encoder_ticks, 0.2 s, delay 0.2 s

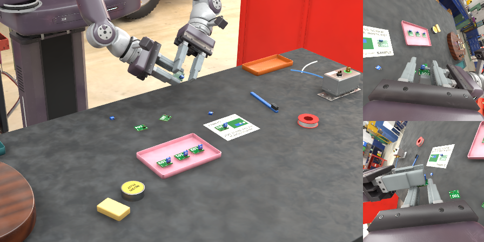R joints -5 26 55 72 108 44 72, 551 1 973, 46 71 -54, 45 -71 -55, 24. L joints -3 46 14 94 106 46 71, 577 9 991, 44 -71 -55, -44 -70 56, 39. Torso joints 762. Camera 1608 -882 1585, -67 57 -48, 64 77 2
1994,2343,2672,2864,3272,2553,2863,24,2015,2571,2209,3120,3250,2567,2861,39,762

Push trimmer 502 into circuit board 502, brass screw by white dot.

1993,2335,2688,2852,3272,2551,2801,0,2016,2565,2214,3128,3255,2569,2854,44,762
